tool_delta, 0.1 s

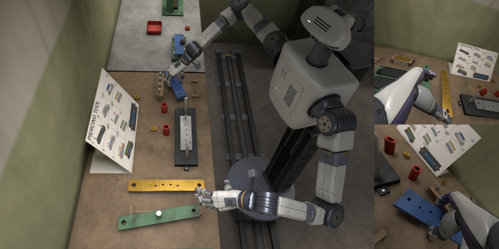R -15 1165 1199, -1 100 0, -93 -1 -37, 49, tips 15 15 125, 24 80 125, 6 80 125, -10 42 56, -22 42 51. L 136 991 483, -28 64 72, 93 0 37, 96, tips 15 12 123, 21 -106 124, 4 -106 125, -13 -107 122, -28 -104 102. Base. Camera 1219, 3 79 61, 100 -4 0

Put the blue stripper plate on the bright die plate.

R502499495500500500485t504546483i498474494m499475492r500500500l500500500 L499501499500500500500 B500500500
